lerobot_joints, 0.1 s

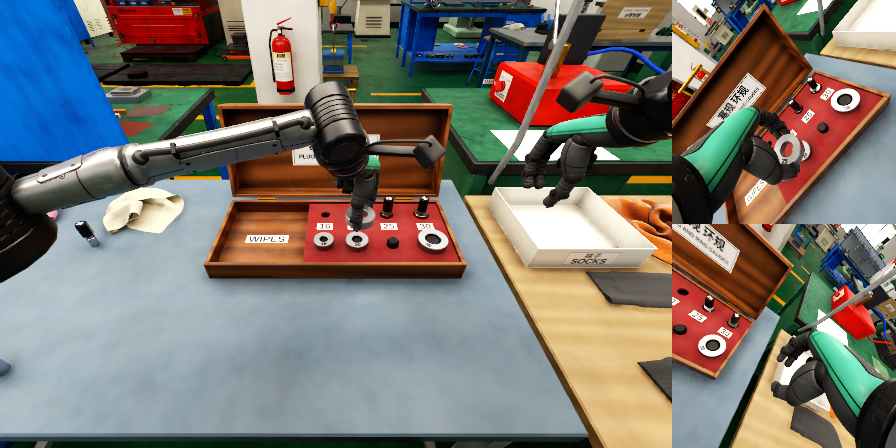R joints 99 76 -78 113 72 -73 40, 528 -317 191, 1 0 -100, 100 -3 1, 32, tips 15 23 124, 24 70 125, 6 70 125, -10 40 66, -21 40 59. L joints 95 23 -84 96 57 -75 58, 548 -43 130, 0 1 -100, -95 31 0, 44, tips 16 -16 125, 23 -75 126, 6 -75 126, -10 -42 56, -22 -42 51. Torso joints 230. Base. Head 0 33. Camera 151 0 449, 75 0 -66, 0 -100 0
{"right_j1.pos": 98.9, "right_j2.pos": 76.2, "right_j3.pos": -77.7, "right_j4.pos": 112.7, "right_j5.pos": 71.8, "right_j6.pos": -72.6, "right_j7.pos": 40.1, "right_grip.pos": 33, "right_thumb_x.pos": 14.7, "right_thumb_y.pos": 23.2, "right_thumb_z.pos": 123.9, "right_index_x.pos": 24.2, "right_index_y.pos": 70.0, "right_index_z.pos": 125.0, "right_middle_x.pos": 5.8, "right_middle_y.pos": 70.0, "right_middle_z.pos": 124.8, "right_ring_x.pos": -9.8, "right_ring_y.pos": 39.9, "right_ring_z.pos": 66.2, "right_little_x.pos": -21.1, "right_little_y.pos": 39.5, "right_little_z.pos": 59.3, "left_j1.pos": 95.0, "left_j2.pos": 22.6, "left_j3.pos": -83.6, "left_j4.pos": 96.2, "left_j5.pos": 56.8, "left_j6.pos": -75.1, "left_j7.pos": 57.9, "left_grip.pos": 46, "left_thumb_x.pos": 16.1, "left_thumb_y.pos": -15.5, "left_thumb_z.pos": 124.5, "left_index_x.pos": 23.2, "left_index_y.pos": -74.6, "left_index_z.pos": 125.6, "left_middle_x.pos": 6.3, "left_middle_y.pos": -75.1, "left_middle_z.pos": 125.6, "left_ring_x.pos": -10.4, "left_ring_y.pos": -42.5, "left_ring_z.pos": 56.1, "left_little_x.pos": -21.9, "left_little_y.pos": -41.6, "left_little_z.pos": 50.7, "t1.pos": 230.3, "forward.pos": 0.0, "left.pos": 0.0, "turn_left.pos": 0.0, "pan.pos": 0.1, "tilt.pos": 33.0}

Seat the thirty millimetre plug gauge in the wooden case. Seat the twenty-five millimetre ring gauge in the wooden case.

{"right_j1.pos": 99.2, "right_j2.pos": 80.8, "right_j3.pos": -76.7, "right_j4.pos": 114.7, "right_j5.pos": 74.3, "right_j6.pos": -73.2, "right_j7.pos": 37.6, "right_grip.pos": 33, "right_thumb_x.pos": 14.8, "right_thumb_y.pos": 23.0, "right_thumb_z.pos": 123.9, "right_index_x.pos": 24.1, "right_index_y.pos": 70.1, "right_index_z.pos": 125.0, "right_middle_x.pos": 5.8, "right_middle_y.pos": 69.9, "right_middle_z.pos": 124.8, "right_ring_x.pos": -9.9, "right_ring_y.pos": 39.8, "right_ring_z.pos": 66.2, "right_little_x.pos": -20.8, "right_little_y.pos": 39.5, "right_little_z.pos": 59.3, "left_j1.pos": 94.6, "left_j2.pos": 16.6, "left_j3.pos": -83.9, "left_j4.pos": 89.9, "left_j5.pos": 56.2, "left_j6.pos": -73.9, "left_j7.pos": 57.1, "left_grip.pos": 31, "left_thumb_x.pos": 17.3, "left_thumb_y.pos": -38.6, "left_thumb_z.pos": 120.3, "left_index_x.pos": 22.6, "left_index_y.pos": -63.2, "left_index_z.pos": 123.4, "left_middle_x.pos": 6.4, "left_middle_y.pos": -63.8, "left_middle_z.pos": 122.4, "left_ring_x.pos": -10.6, "left_ring_y.pos": -42.7, "left_ring_z.pos": 55.9, "left_little_x.pos": -21.5, "left_little_y.pos": -41.6, "left_little_z.pos": 50.7, "t1.pos": 230.8, "forward.pos": -0.2, "left.pos": 0.0, "turn_left.pos": 0.0, "pan.pos": 0.1, "tilt.pos": 33.0}
